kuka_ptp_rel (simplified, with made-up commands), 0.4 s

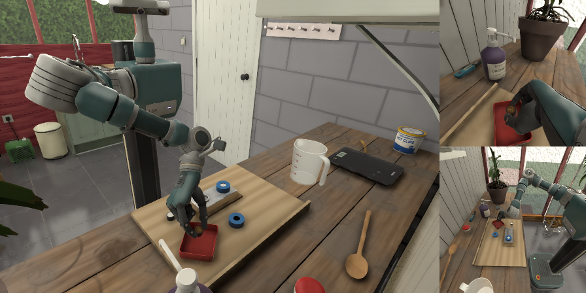R joints 109 32 -128 110 -124 87 -7, 591 -170 73, 51 7 -86, 17 -99 2, 8, tips 16 32 124, 15 64 125, 6 45 63, -10 43 56, -22 42 51. Torso joints 624. Base. Camera 927 -426 507, -65 61 -45, 67 74 3

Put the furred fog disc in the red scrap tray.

PTP_REL {A1 -1.42, A2 0.21, A3 0.60, A4 -0.44, A5 -0.92, A6 0.12, A7 -0.21}
GRIP(0.0)
SET_thumb({thumb_x -0.3, thumb_y -10.5, thumb_z 4.2})
SET_index({index_x -1.5, index_y 9.7, index_z 3.9})
